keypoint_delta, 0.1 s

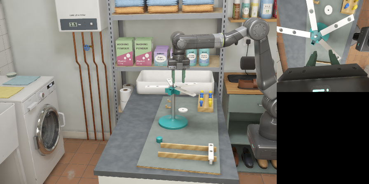R 192 530 1539, 1 100 4, 100 -1 2, 40. Base. Camera 819, -1 36 93, 100 4 0

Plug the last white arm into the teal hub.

R517514443500499500500499496 B500500500
